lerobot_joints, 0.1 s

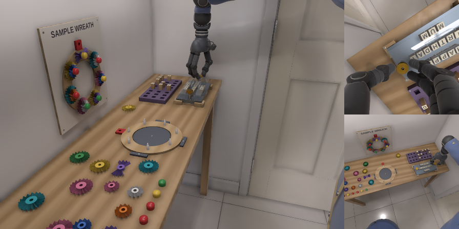R joints 127 49 -141 83 -71 25 45, 818 -578 73, 0 0 -100, 30 95 0, 27, tips 0 -26 177, 15 25 178, -15 24 178. Torso joints 508. Base. Camera 218 540 478, 51 -74 -45, -83 -56 0
{"j1.pos": 126.6, "j2.pos": 48.9, "j3.pos": -141.5, "j4.pos": 83.2, "j5.pos": -70.7, "j6.pos": 25.3, "j7.pos": 45.3, "grip.pos": 18, "thumb_x.pos": 0.0, "thumb_y.pos": -25.6, "thumb_z.pos": 176.6, "index_x.pos": 15.2, "index_y.pos": 24.7, "index_z.pos": 178.2, "middle_x.pos": -15.2, "middle_y.pos": 23.9, "middle_z.pos": 177.9, "t1.pos": 507.7, "forward.pos": 0.0, "left.pos": 0.0, "turn_left.pos": 0.0}

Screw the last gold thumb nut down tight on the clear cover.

{"j1.pos": 128.1, "j2.pos": 47.4, "j3.pos": -145.5, "j4.pos": 83.5, "j5.pos": -67.6, "j6.pos": 27.1, "j7.pos": 23.0, "grip.pos": 18, "thumb_x.pos": 0.0, "thumb_y.pos": -25.7, "thumb_z.pos": 176.6, "index_x.pos": 15.2, "index_y.pos": 24.7, "index_z.pos": 178.5, "middle_x.pos": -15.2, "middle_y.pos": 23.9, "middle_z.pos": 177.9, "t1.pos": 509.1, "forward.pos": 0.0, "left.pos": 0.0, "turn_left.pos": 0.0}
